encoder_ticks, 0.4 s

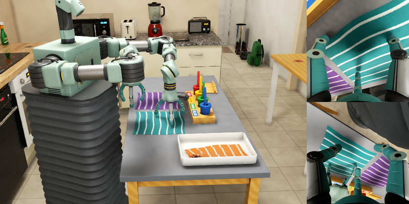R joints 94 -10 -91 114 -121 106 158, 270 126 119, 0 0 -100, -38 92 0, 88, tips 0 -52 146, 45 26 147, -45 26 146. L joints 87 45 -103 115 -126 93 -24, 440 209 25, 0 0 -100, 38 -92 0, 142, tips 0 82 147, 72 -41 146, -71 -41 146. Torso joints 384. Base. Camera 907 -1142 739, -35 84 -41, 93 37 -3
3113,1934,1012,3346,669,3249,3847,88,0,-52,146,45,26,147,-45,26,146,3037,2558,882,3353,612,3102,1775,142,0,82,147,72,-41,146,-71,-41,146,384,0,0,2048

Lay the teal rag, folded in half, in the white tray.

3113,1934,1012,3346,669,3248,3847,88,0,-52,146,45,26,147,-45,26,146,3037,2569,880,3373,606,3103,1785,142,0,82,147,71,-41,146,-70,-40,147,384,0,0,2048
